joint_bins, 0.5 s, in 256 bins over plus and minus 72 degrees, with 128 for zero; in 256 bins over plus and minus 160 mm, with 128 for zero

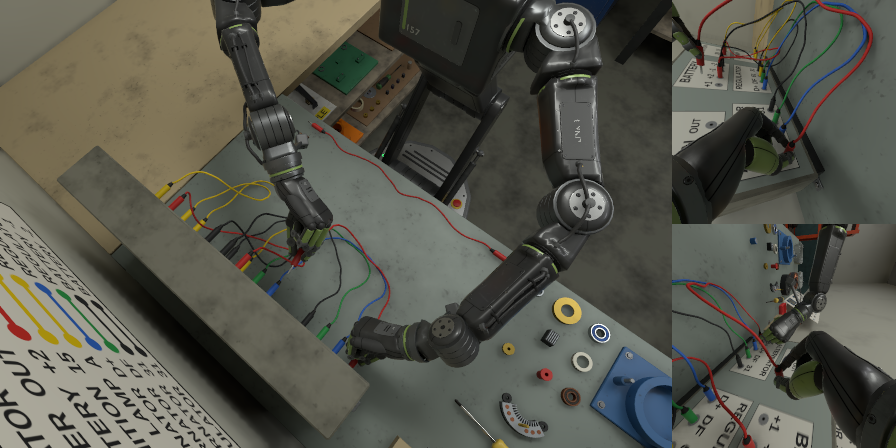R joints 98 17 -97 77 97 -29 -60, 622 84 228, 73 17 -66, -24 97 -1, 1, tips 14 36 124, 16 59 126, 7 45 65, -10 42 58, -22 41 53. L joints 77 40 -84 51 127 -48 -113, 687 272 83, 61 -1 -79, 0 100 -1, 0, tips 15 -36 124, 16 -58 125, 7 -45 63, -10 -43 56, -22 -42 51. Torso joints 455. Base. Camera 732 302 922, -26 -27 -93, -64 77 -5

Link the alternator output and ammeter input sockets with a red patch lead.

128 128 128 129 127 128 129 0 128 128 128 128 128 128 128 128 128 128 128 128 128 128 128 126 137 128 144 126 133 132 7 128 140 132 126 117 132 128 129 132 128 129 132 128 129 132 128 128 128 128
